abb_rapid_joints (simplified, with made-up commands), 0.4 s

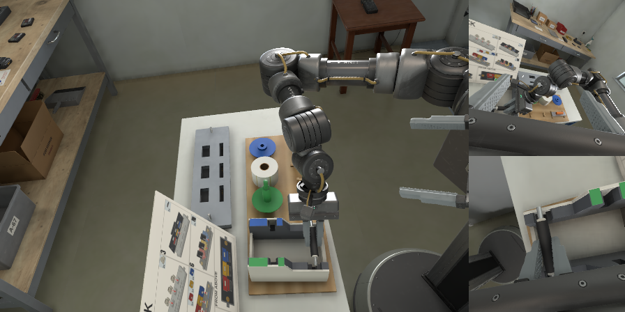R joints 84 47 -82 129 -70 -9 -73, 458 -180 951, 20 39 -90, 89 -46 -1, 16. L joints 167 3 -114 144 -22 -40 25, 348 -90 1289, 59 -75 -29, -68 -66 31, 110. Torso joints 731. Camera 704 133 1738, -19 -63 -75, -90 42 -13
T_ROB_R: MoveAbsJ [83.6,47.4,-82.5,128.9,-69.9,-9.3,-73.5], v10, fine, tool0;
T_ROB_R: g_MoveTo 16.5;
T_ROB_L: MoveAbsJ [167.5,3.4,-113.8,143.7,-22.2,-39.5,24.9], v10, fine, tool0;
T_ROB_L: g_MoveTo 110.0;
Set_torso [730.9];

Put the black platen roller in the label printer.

T_ROB_R: MoveAbsJ [81.1,47.1,-83.3,127.7,-69.0,-11.8,-75.1], v50, fine, tool0;
T_ROB_R: g_MoveTo 0.0;
T_ROB_L: MoveAbsJ [167.6,3.3,-113.8,143.8,-22.2,-39.5,25.0], v10, fine, tool0;
